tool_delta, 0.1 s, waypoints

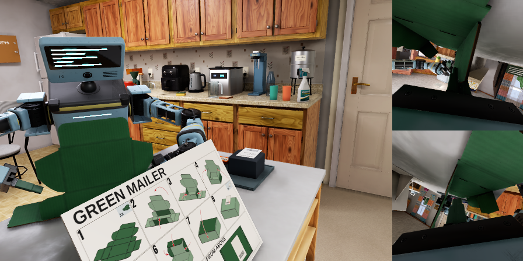R -501 372 762, 78 53 34, -61 51 62, 0. L -219 388 853, -88 26 -40, 42 2 -91, 2. Base. Camera 469, -1 25 97, 100 3 0

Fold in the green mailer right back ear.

R536472499503491510500 L499500499500500500498 B500500500
